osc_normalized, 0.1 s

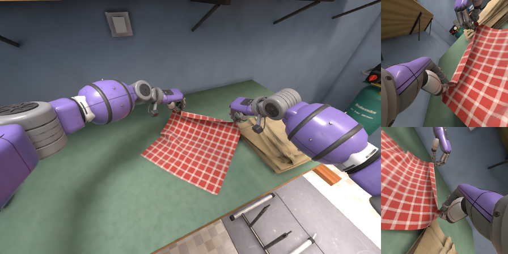R 681 -111 106, 39 -9 -92, 62 76 19, 0, tips 15 42 123, 21 55 126, 4 56 125, -13 50 122. L 735 142 94, 40 -10 -91, -58 74 -33, 0, tips 16 -44 123, 21 -58 126, 4 -59 126, -13 -52 121. Base. Head 8 42. Camera 177 12 496, 74 10 -67, 14 -99 0

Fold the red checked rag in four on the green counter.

[0.003, -0.005, -0.007, 0.000, 0.000, 0.000, 1.00, 0.000, 0.000, 0.000, 0.000, 0.000, 0.000, 0.000, 0.000, 0.000, 0.000, 0.000, 0.000, 0.027, -0.009, -0.006, -0.013, -0.002, 0.014, 1.00, 0.000, 0.000, 0.000, 0.000, 0.000, 0.000, 0.000, 0.000, 0.000, 0.000, 0.000, 0.000, 0.000, 0.000, 0.000, 0.000, 0.000]
